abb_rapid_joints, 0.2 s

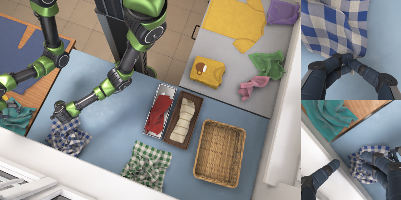R joints 10 16 116 -11 -88 -165, 580 -332 283, 9 0 -100, -88 47 -8, 39, tips 0 -29 146, 12 27 147, -12 27 147. L joints -36 20 71 44 -82 96, 460 -162 60, 0 -9 -100, -44 -89 8, 0, tips 0 6 142, 12 -5 144, -12 -5 144. Torso joints 678. Base. Camera 485 386 1268, -22 -7 -97, -35 94 1
T_ROB_R: MoveAbsJ [10.4,16.2,115.7,-10.6,-88.1,-165.3], vmax, fine, tool0;
T_ROB_R: g_MoveTo 38.9;
T_ROB_R: Set_thumb [0.0,-28.6,145.8];
T_ROB_R: Set_index [11.5,27.3,147.0];
T_ROB_R: Set_middle [-11.5,27.4,146.9];
T_ROB_L: MoveAbsJ [-36.1,20.1,70.7,43.9,-82.0,96.0], vmax, fine, tool0;
T_ROB_L: g_MoveTo 0.0;
T_ROB_L: Set_thumb [0.0,6.0,142.3];
T_ROB_L: Set_index [11.5,-4.5,144.3];
T_ROB_L: Set_middle [-11.5,-5.1,144.1];
Set_torso [677.8];
Set_base [0.0,0.0,0.0];

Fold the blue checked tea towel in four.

T_ROB_R: g_MoveTo 39.1;
T_ROB_R: Set_index [11.5,26.7,146.9];
T_ROB_R: Set_middle [-11.5,26.8,146.8];
T_ROB_L: MoveAbsJ [-36.2,19.1,71.8,44.4,-81.4,96.8], vmax, fine, tool0;
T_ROB_L: Set_thumb [0.0,-7.6,135.2];
T_ROB_L: Set_index [11.5,6.9,138.8];
T_ROB_L: Set_middle [-11.5,5.2,139.4];
